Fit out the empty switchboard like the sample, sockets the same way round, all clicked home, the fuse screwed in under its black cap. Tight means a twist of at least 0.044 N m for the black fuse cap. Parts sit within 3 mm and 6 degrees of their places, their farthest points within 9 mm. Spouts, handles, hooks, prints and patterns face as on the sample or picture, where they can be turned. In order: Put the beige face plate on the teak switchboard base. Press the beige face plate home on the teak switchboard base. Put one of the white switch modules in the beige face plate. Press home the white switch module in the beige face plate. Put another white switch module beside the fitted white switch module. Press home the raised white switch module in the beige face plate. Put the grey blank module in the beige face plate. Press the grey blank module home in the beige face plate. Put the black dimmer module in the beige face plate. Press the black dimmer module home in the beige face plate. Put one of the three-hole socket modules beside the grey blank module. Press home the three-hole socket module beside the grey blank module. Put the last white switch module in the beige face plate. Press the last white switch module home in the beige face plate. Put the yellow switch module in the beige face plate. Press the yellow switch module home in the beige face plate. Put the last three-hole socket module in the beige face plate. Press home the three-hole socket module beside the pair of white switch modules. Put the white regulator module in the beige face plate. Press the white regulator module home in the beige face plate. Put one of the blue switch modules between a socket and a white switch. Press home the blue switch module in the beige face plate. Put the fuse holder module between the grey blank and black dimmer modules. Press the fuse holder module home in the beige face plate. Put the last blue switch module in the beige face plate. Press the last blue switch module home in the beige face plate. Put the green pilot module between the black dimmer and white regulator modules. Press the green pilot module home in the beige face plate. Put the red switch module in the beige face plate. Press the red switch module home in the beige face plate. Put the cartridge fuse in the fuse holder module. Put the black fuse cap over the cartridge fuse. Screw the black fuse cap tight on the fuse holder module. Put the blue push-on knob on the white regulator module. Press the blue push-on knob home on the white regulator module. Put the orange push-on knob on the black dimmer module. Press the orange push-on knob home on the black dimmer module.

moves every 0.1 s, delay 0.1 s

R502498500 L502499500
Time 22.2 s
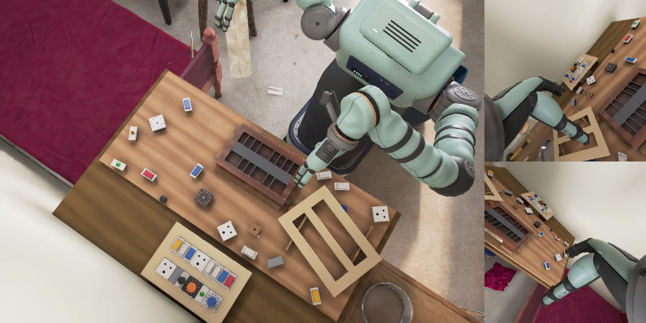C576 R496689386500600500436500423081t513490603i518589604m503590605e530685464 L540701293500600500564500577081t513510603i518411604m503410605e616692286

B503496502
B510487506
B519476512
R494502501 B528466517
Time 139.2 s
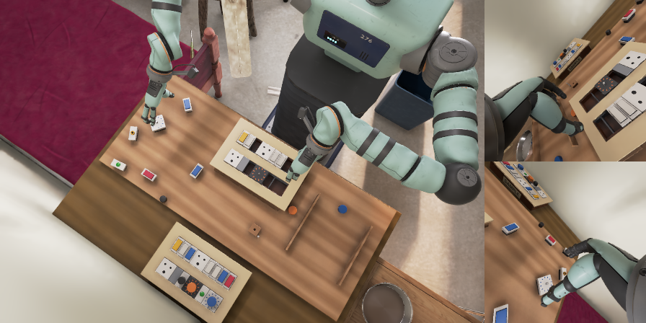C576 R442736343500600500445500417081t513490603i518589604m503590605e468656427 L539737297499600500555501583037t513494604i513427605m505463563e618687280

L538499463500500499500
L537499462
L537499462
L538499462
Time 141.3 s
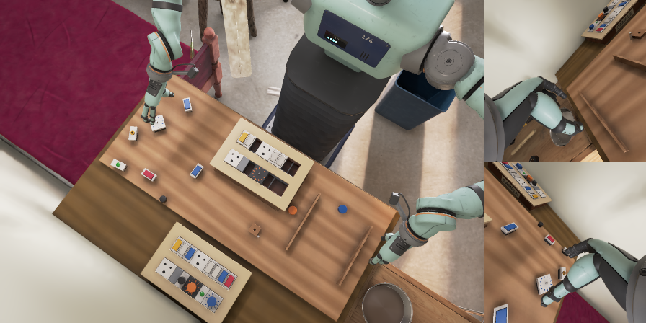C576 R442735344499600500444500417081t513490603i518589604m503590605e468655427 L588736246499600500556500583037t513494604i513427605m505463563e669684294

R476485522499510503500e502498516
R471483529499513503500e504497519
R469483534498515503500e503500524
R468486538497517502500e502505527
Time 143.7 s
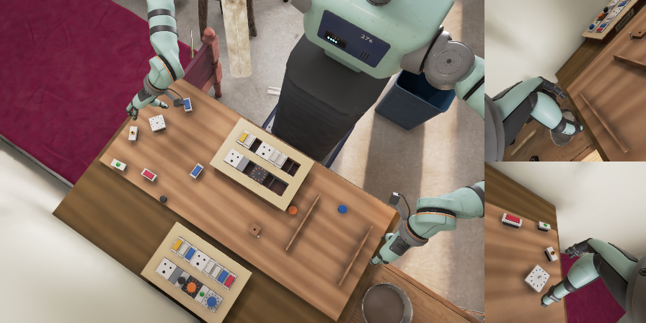C576 R431747345501600500406501467081t513490603i518589604m503590605e453687427 L588736246500600500556501583037t513494604i513427605m505463563e670684294

hold
hold
Rm500499500
Ri498500500m500487500
Ri497500500m500460488
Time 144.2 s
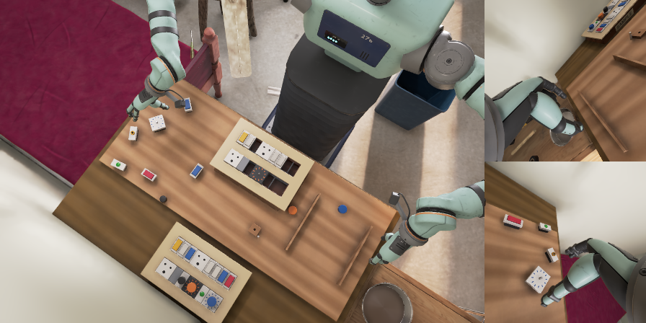C576 R432746345500600500406500467081t513490603i518589604m503589605e453687427 L588737246500600500556500583037t513494604i513427605m505463563e670684294

Ri496500500m501454471
Ri497500500m502466461
Rm502485470
hold
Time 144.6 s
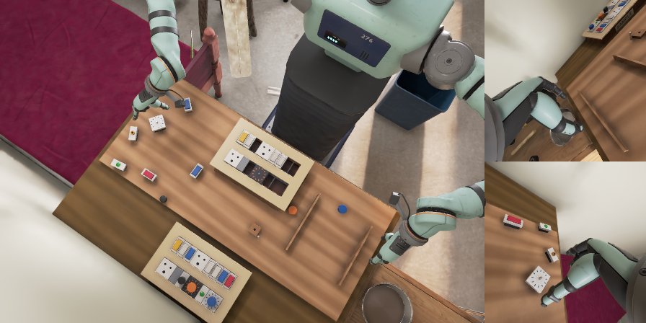C576 R432746345500600500406500467062t513490603i514589604m505539572e453687427 L588737246500600500556500583037t513494604i513427605m505463563e670684294

Rm500499495
hold
R501501500t500505501i500495501m500500499
R500504500t500511501i500489501
R500510501500501500500t500513501i500488501
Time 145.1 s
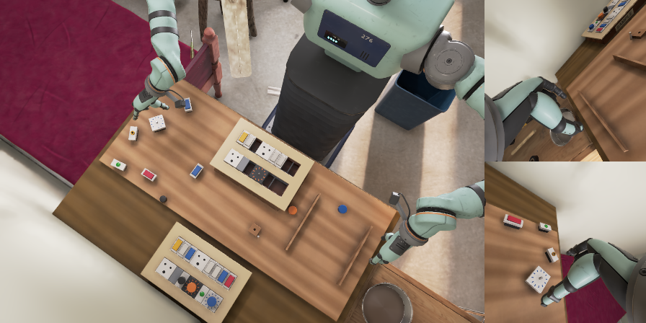C576 R432747345500600500406500467059t513491604i513587605m505537563e453687427 L588737246500600500556500583037t513494604i513427605m505463563e670684294

R500518501t500505501i500497501
R500524501t500519500i500484500m500500498
R501525501t500504500i500499499m499500500
R501520501t500500499i500504498m500500501
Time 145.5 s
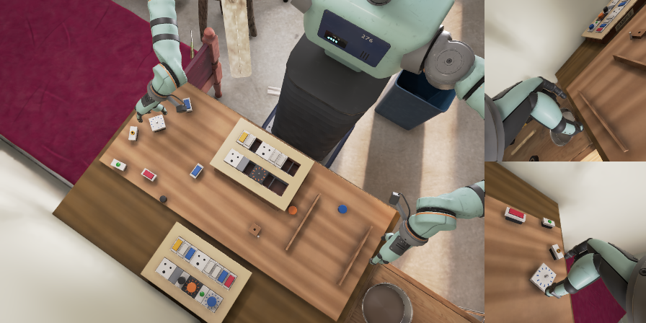C576 R431755345500600500405500467039t513504605i513574607m505537562e452691425 L588737246500600500556500583037t513494604i513427605m505463563e670684294

R501513501t500495499i500505499m500500501
R500506501t500512499i500488500m500500499
R500501501t500499500i500498500m501500500
Rm500500501
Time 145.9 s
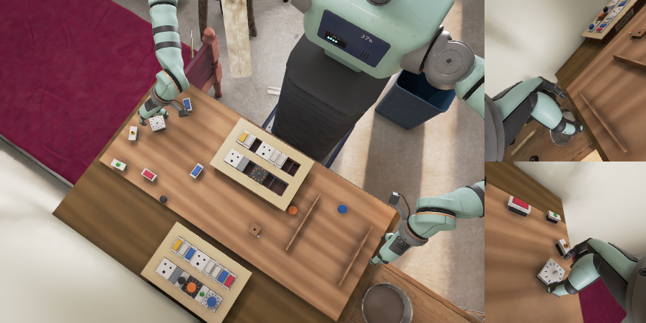C576 R431762345500600500405500467033t513508605i513572606m505537562e452694424 L588737246500600500556500583037t513494604i513427605m505463563e670684294

Rm500500501
hold
R501501500
R501505501
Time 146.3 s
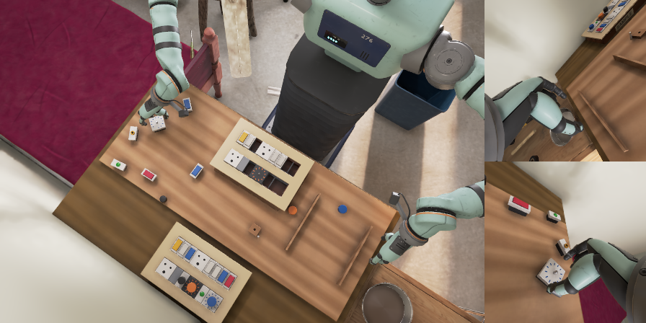C576 R431762345500600500405500467037t513505605i513573605m505537563e452695424 L588737246500600500556500583037t513494604i513427605m505463563e670684294

R500508501
R500509501
R501508501t500504500i500496500
R501505501
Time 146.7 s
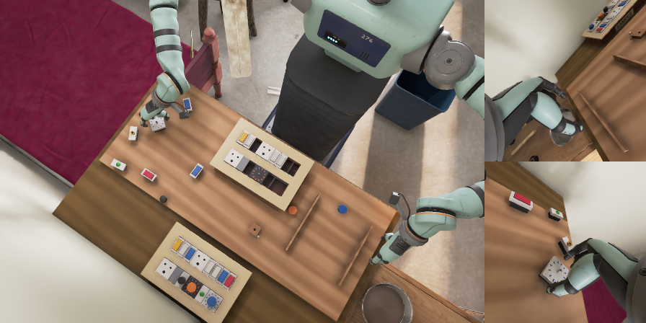C576 R431766345500600500405500467038t513505605i513574605m505537563e452696424 L588737246500600500556500583037t513494604i513427605m505463563e670684294

R501502501t500504500i500496500
R501501501t500504500i500495500
R500500501
Rt500504500i500495500
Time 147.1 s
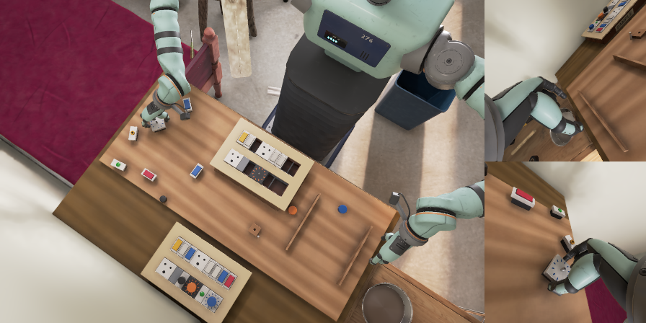C576 R432768345500600500405500467031t513509605i513569605m505537563e452698423 L588737246500600500556500583037t513494604i513427605m505463563e670684294

Rt500504500i500495500
Rt500501500i500498500
Rt500506499i500494499m500500498
Rt501511498i501489498m500500497
R501495501t500512498i501489498
R501489501t500514498i501487498m500500497
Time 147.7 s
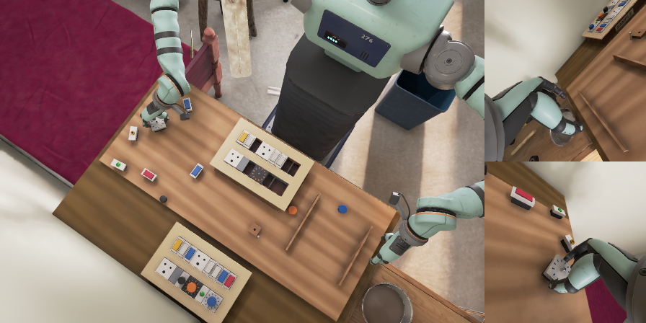C576 R431768345500600500405500467026t513512604i513564605m505537561e452698423 L588737246500600500556500583037t513494604i513427605m505463563e670684294

R503479499
R508467496500499500500m500500497
R518462491500498500500
R529464485500497500500
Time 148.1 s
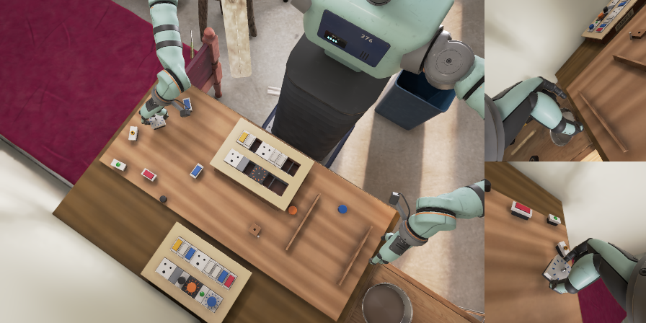C576 R434757343500600500406500466026t512512604i513564605m505537557e452694424 L588736246500600500556500583037t513494604i513427605m505463563e670684294

R538473480500495500500m500500497e500491481
R543485477500494500500e501496472
R546494475500493500500
R547497474500491500500m500501498
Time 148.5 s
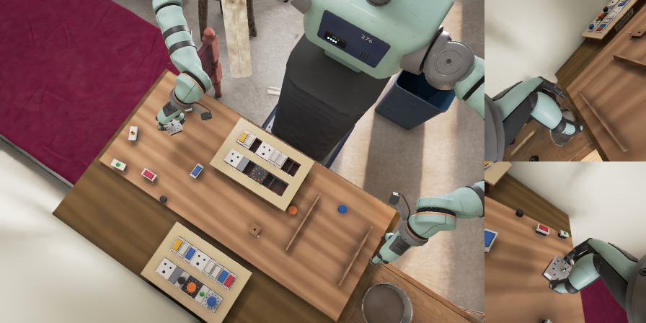C576 R451748334500600500409500459026t512512604i513564605m505537554e452690417 L588737246500600500556500583037t513494604i513427605m505463563e670684294

R546498475500490500500
R547498476500489499500
R547499476500487499500
R546499476499486500500
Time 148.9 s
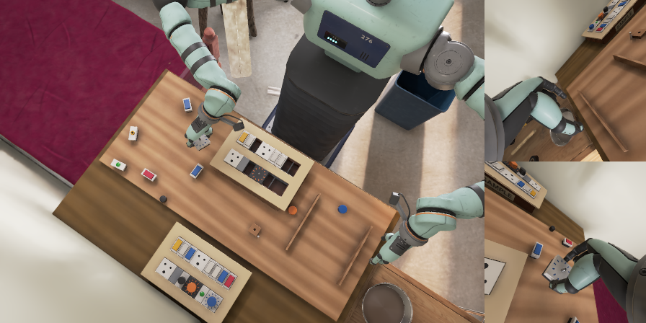C576 R471748322500600500416500445026t512512604i513564605m505538553e454692402 L588737246500600500556500583037t513494604i513427605m505463563e670684294

R546499475499486500500
R546499475500487500500
R546498476500488500500
R546498476499489499500
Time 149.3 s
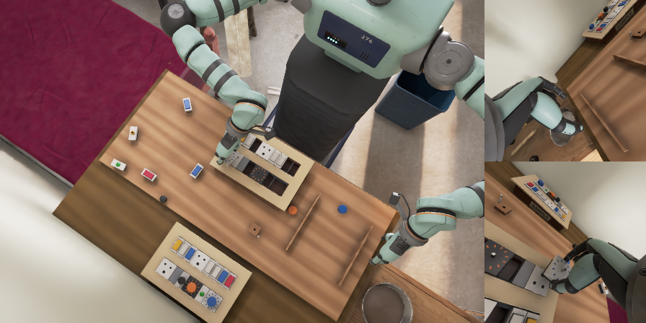C576 R492748310499600500429500429026t512512604i513564605m505538553e460695386 L588737246500600500556500583037t513494604i513427605m505463563e670684294

R546499476499490499500
R546499476500491500500
R545501477500493500500
R542505478499495499500
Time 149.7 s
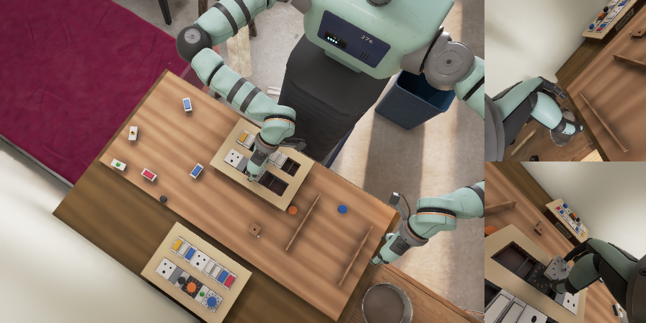C576 R512748299499600501440500420026t512512604i513564605m505538553e470697371 L588737246500600500556500583037t513494604i513427605m505463563e670684294

R535508482499496499500
R524511488499497500500
R513511494
R504507499
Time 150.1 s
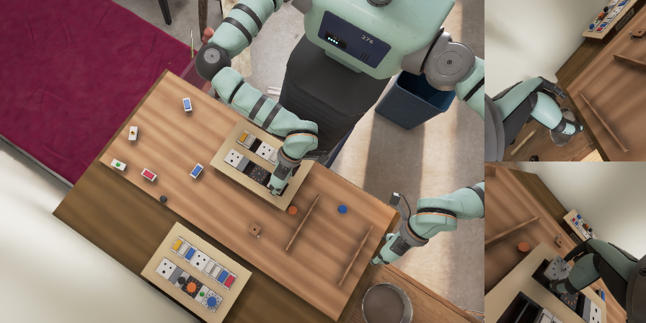C576 R526753291499600501445500417026t512512604i513564605m505538553e482700360 L588737246499600500556500583037t513494604i513427605m505463563e670684294

R500503501
hold
hold
hold
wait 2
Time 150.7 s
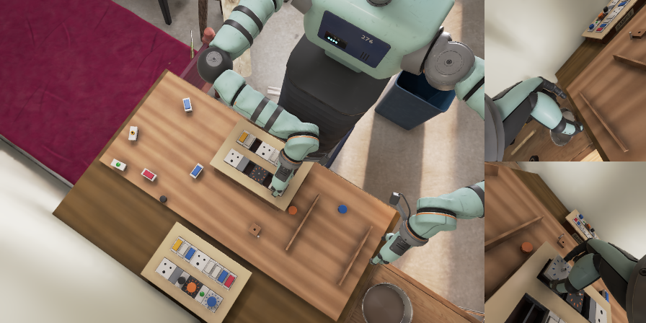C576 R527755291499600500445500417026t512512604i513564605m505538553e483702359 L588737246499600500556500583037t513494604i513427605m505463563e670684294

R498498502
hold
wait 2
R501499502
hold
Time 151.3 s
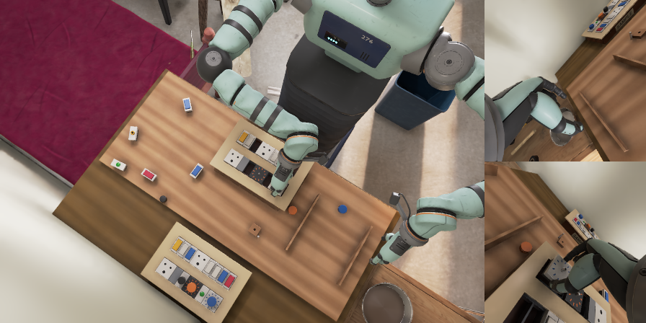C576 R526755291500600500445500417026t512512604i513564605m505538553e483702360 L588737246499600500556500583037t513494604i513427605m505463563e670684294

R500500502
R500501502
R500502501
R500502501
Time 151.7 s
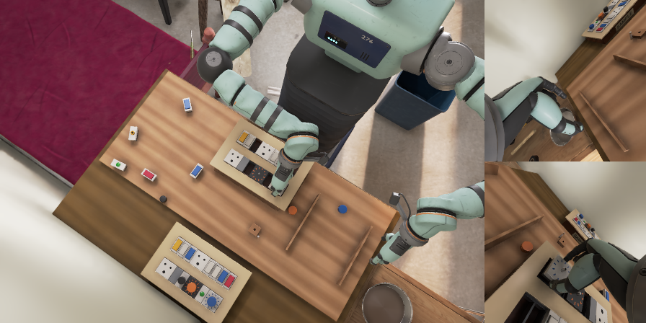C576 R527755291500600500445500417026t512512604i513564605m505538553e483703360 L588737246499600500556500583037t513494604i513427605m505463563e670684294

R500502502
R500502502
hold
hold
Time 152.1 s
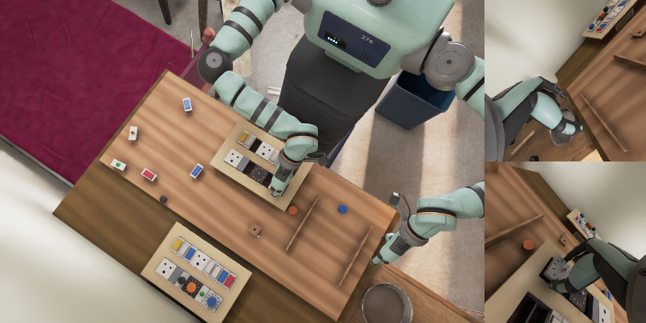C576 R527757291500600500445500417026t512512604i513564605m505538553e483704360 L588737246499600500556500583037t513494604i513427605m505463563e670684294

hold
R500500501
hold
hold
R500499502
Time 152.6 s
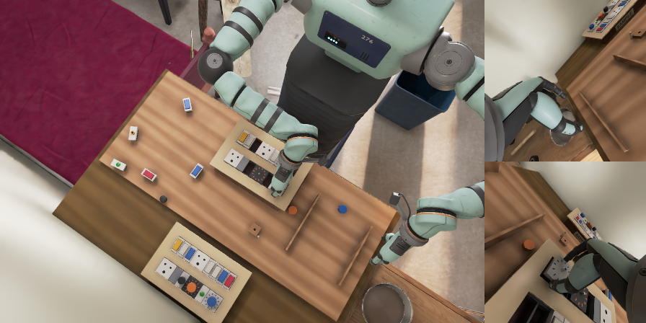C576 R527758291500600500445500417026t512512604i513564605m505538553e483704360 L588737246499600500556500583037t513494604i513427605m505463563e670684294

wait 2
R500499501
R500500501t501510499i501490499
Rt500503500i500497500
Rt500499500i500501500
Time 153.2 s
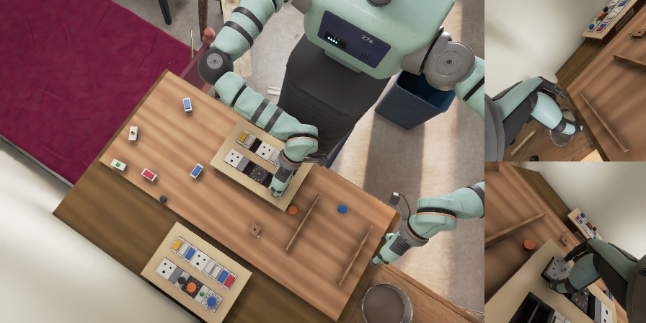C576 R527758291500600500445500417026t512512604i512564605m505538553e483704359 L588737246499600500556500583037t513494604i513427605m505463563e670684294

R500499501t500499500i500501500
Rt500498500i500502500
Rt500498500i500502500
Rt500495500i500506500m500500501
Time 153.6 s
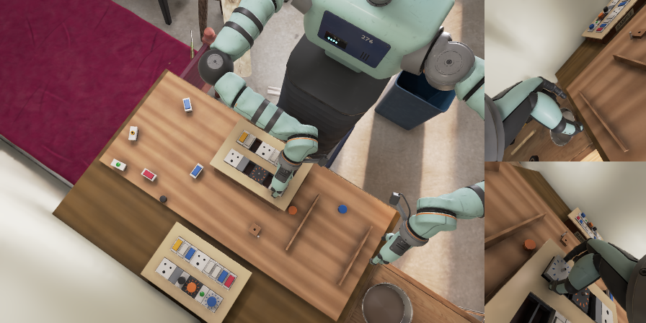C576 R527758291500600500445500417030t512510604i512567606m505538553e483704359 L588737246499600500556500583037t513494604i513427605m505463563e670684294

Rt500495500i500506500m500499505
R499497502t500497500m500498506
R499492502m500499506
R499488503t500504500i500499500m500500505
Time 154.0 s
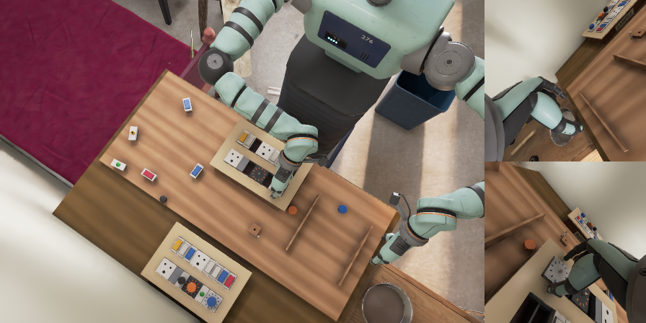C576 R527758291500600500445500417036t512505604i512573606m505536557e483704359 L588737246499600500556500583037t513494604i513427605m505463563e670684294

R499490503t501510500i501493500
R500494502t500512500i500489500
Rt500511500i500489500
Rt500506500i500492500
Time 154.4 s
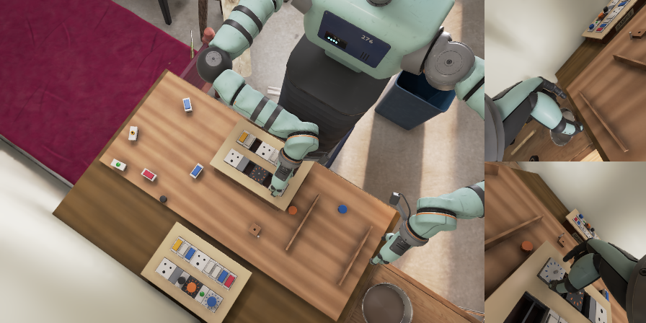C576 R527755292499600500445500417026t513513604i513567606m505536562e483702360 L588737246499600500556500583037t513494604i513427605m505463563e670684294

R499498501i501495499
Rt500499500i500497500
Rt500504500i500497500
Rt500504499i500496499
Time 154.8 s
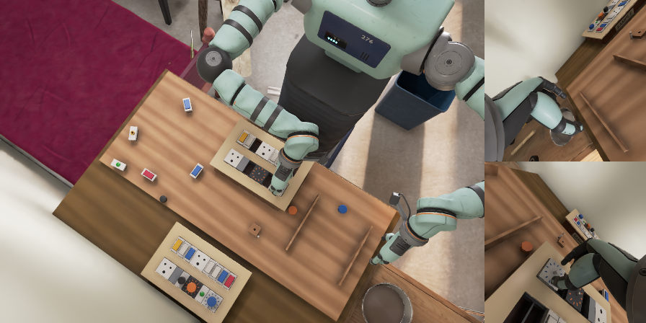C576 R526755291500600500445500417016t513519605i513558605m505536562e483702360 L588737246499600500556500583037t513494604i513427605m505463563e670684294

Rt500502500i500498500
R500499501t500502500i500498500
R500500501t501506499i501494499m500500499
R500502502t500501500i500499500m500500501
R500505502i500502500m500500501
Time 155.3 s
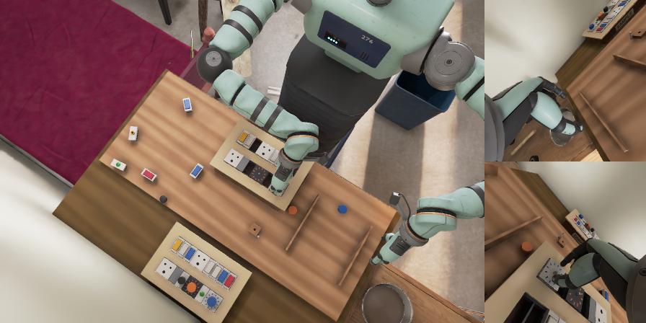C576 R526755291500600500445500417009t513523604i513554605m505536562e483702360 L588737246499600500556500583037t513494604i513427605m505463563e670684294

R500506502i499504501
R500507502
R500508501
R500510501
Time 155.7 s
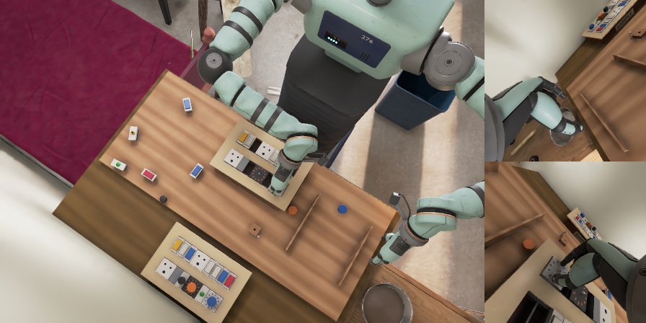C576 R527758291500600500445499417010t513523604i513556605m505536563e483704360 L588737246499600500556501583037t513494604i513427605m505463563e670684294

R499513502
Rt500499501i500501500
R499513501
hold
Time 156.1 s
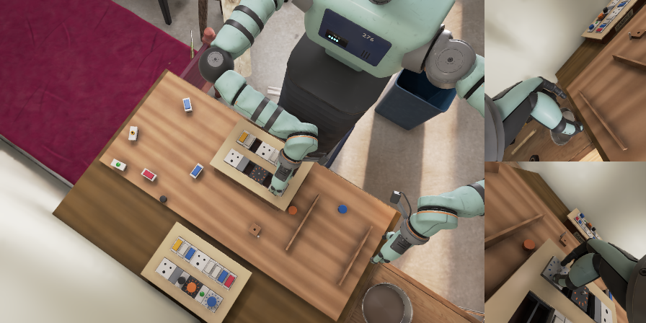C576 R527758291499600499445498417010t512524604i513556605m505536563e483705360 L588736246499600500556501583037t513494604i513427605m505463563e669684294

Rt501498501
R499511501t501494501i500504500
R498500501500500500500t501487500i500511500
R495488502t501479500i500519500
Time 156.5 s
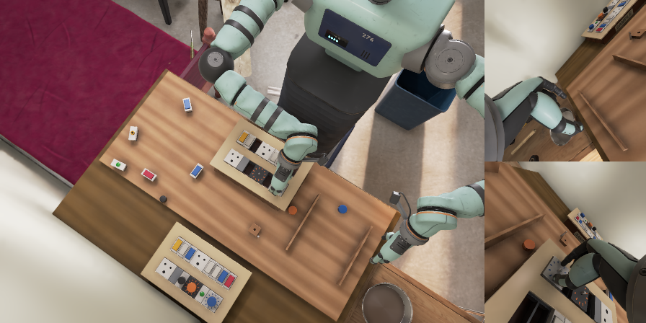C576 R527758291500600499445500417010t512523604i513556605m505536563e483705360 L588737246499600500556501583037t513494604i513427605m505463563e669684294

R487483504t501474499i501522499
R478485508t499489500i500510500
R467491511t499499500i500501500
R457496512t499504500
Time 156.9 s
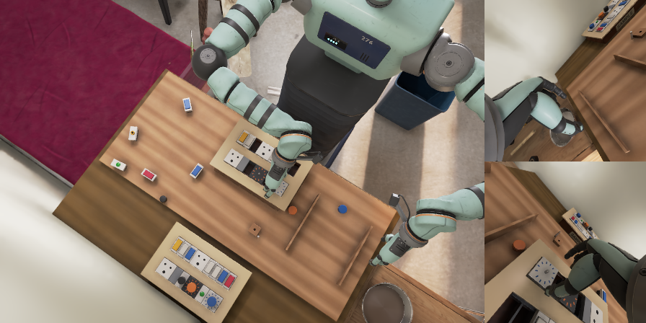C576 R521754292500600499445500417044t513500604i513578605m505536563e478702363 L588737245499600500556500583037t513494604i513427605m505463563e670684294

R451499512500501500500i500497500e474497528
R448499511t500502500
R448499512500501500500
R448499513500501500500
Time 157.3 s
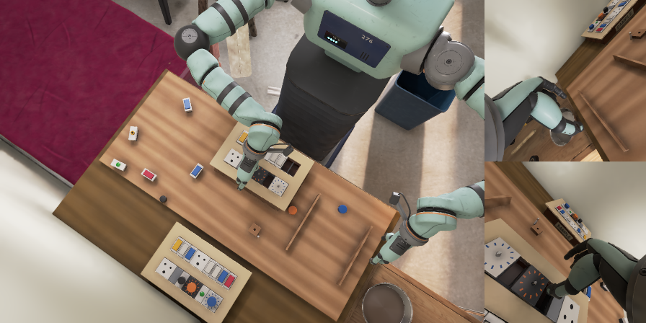C576 R500753297500600499444499417039t513504604i513574605m505536563e467701376 L588737246499600500556501583037t513494604i513427605m505463563e670684294

R448500513
R449502513501501500500
R455507511
R461512509500501500500
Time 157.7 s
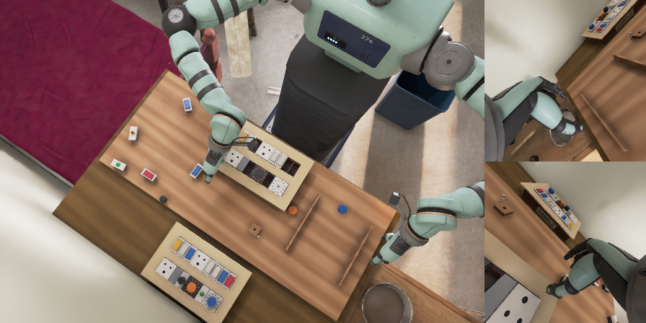C576 R477754302500600500443500418038t512505604i513574605m505536563e459701389 L588736246499600500556501583037t513494604i513427605m505463563e670684294

R473514507
R484514505
R493510503
R499505502
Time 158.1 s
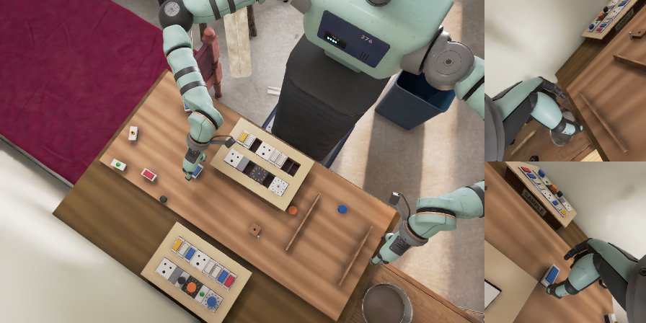C576 R465760305501600500443500418038t512505604i513574605m505536563e457704395 L588737246500600500556500583037t513494604i513427605m505463563e670684294

R501502501
hold
hold
hold
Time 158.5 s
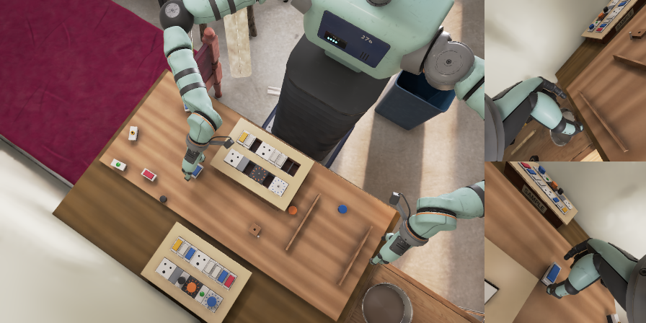C576 R464762305500600500442500418038t512505604i513574605m505536563e457705396 L588737246499600500556501583037t513494604i513427605m505463563e670684294

R500503501
R501508501
R501509501
R500509501t500502500i500496500
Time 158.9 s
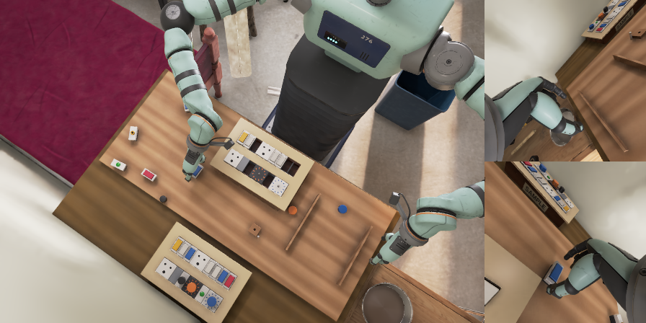C576 R464764305500600500442500418038t512505604i513574605m505536563e457706395 L588737246499600500556500583037t513494604i513427605m505463563e670684294

R500507502t500504500i500493500
R501504502t500504500
R501502501t501504500i500494500
Rt501504500i500495500
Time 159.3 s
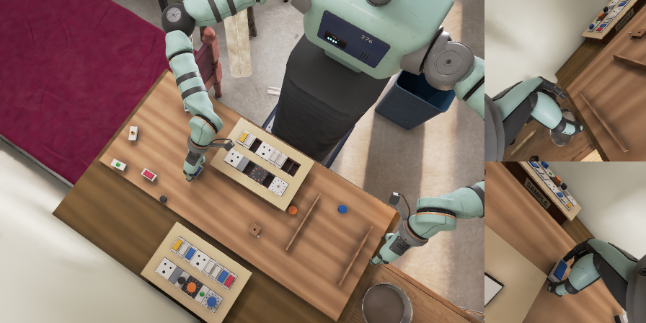C576 R464767305500600500442500418031t512508604i513568605m505536563e457708395 L588737246499600500556500583037t513494604i513427605m505463563e670684294

R500499501t500504500i500495500
Rt500501500i500499500
Rt500505500i500496500m500500499
Rt501510499i501491499m500500497
Rt500513499i501488498
R500497501m500500497
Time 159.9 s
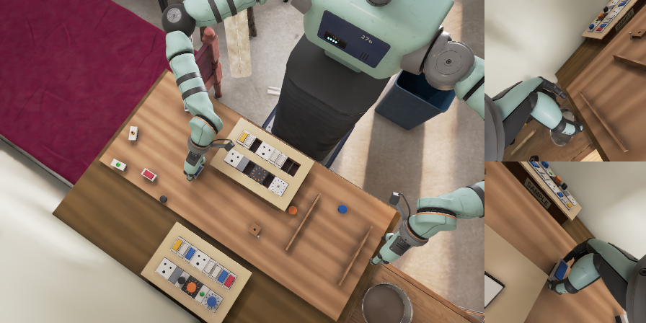C576 R465768305500600500442500418027t513511604i513564605m505537561e457708395 L588737246499600500556500583037t513494604i513427605m505463563e670684294

R500492501t500514499i501487498m500500497
R501485502t501513498
R505474503m500500497e498484500
R511465506e497477501
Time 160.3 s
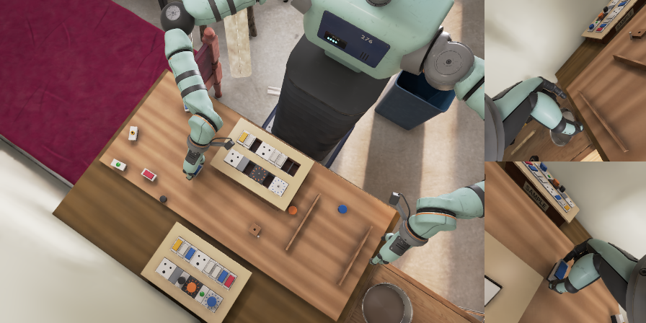C576 R465763305500600500443500418026t513512605i513564605m505537557e457707395 L588737246500600500556500583037t513494604i513427605m505463563e670684294

R522466510e498481501
R532473514500499500500m500500498
R540483517
R547494520
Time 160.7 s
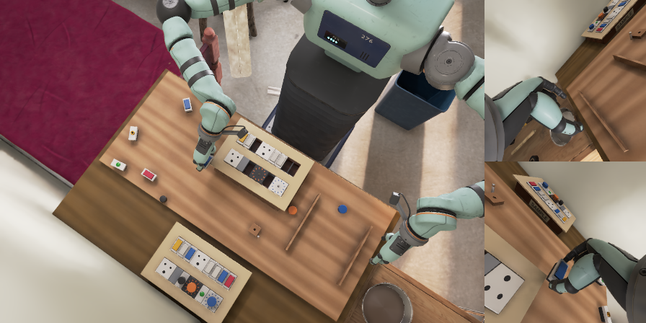C576 R476751310500600499443499418026t513512604i512564605m505537555e456698397 L588737246499600500556500583037t513494604i513427605m505463563e670684294

R550498521501499500500m500501498
R550499520
R547500520500499499500
R542501518500499499500
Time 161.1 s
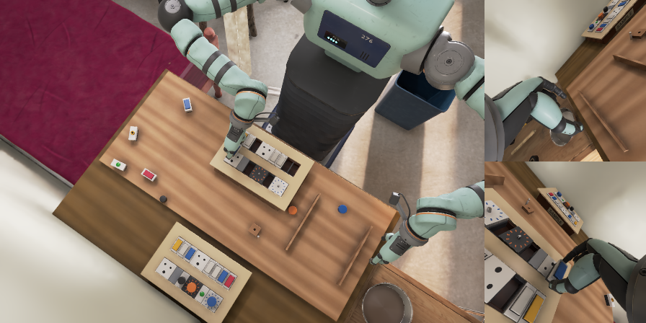C576 R497750318499600500444499417026t513512604i512564605m505538553e457697392 L588737246500600500556500583037t513494604i513427605m505463563e670684294

R533504514
R522506510
R512506506500499500500
R504504503
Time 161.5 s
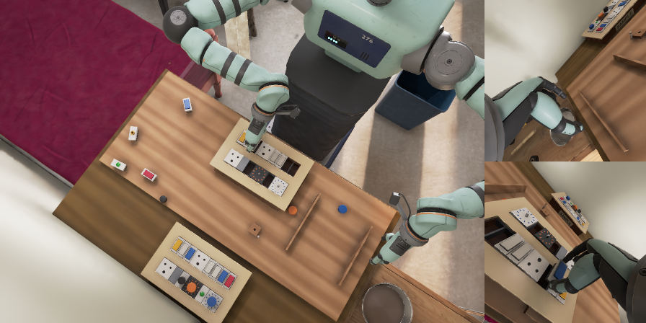C576 R509753323500600500445500417026t513512604i512564605m505538553e461698385 L588737246499600500556500583037t513494604i513427605m505463563e670684294

R501501502
hold
hold
R500502501
R500504501
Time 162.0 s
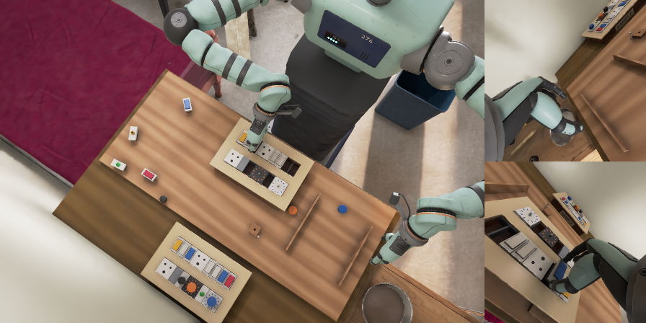C576 R510753323500600500445499416026t513512604i512564605m505538553e461699384 L588737246499600500556500583037t513494604i513427605m505463563e670684294

R500505501
R500504501
R500503502
R500503502
